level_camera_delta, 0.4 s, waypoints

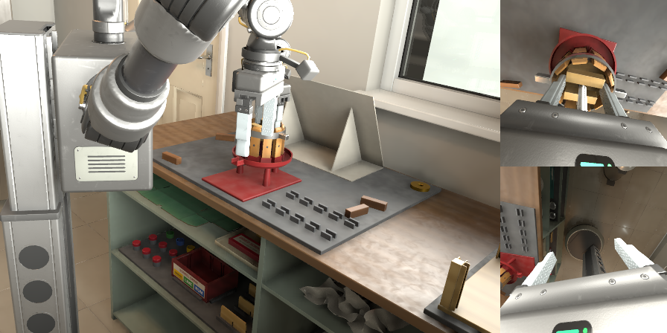R 31 271 796, 0 100 0, -37 0 -93, 110. L 82 411 1355, 0 100 -1, 69 0 -72, 63. Base. Camera 598, 3 38 93, 100 -8 0

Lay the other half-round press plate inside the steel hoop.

R500500500 L499508500500500500490
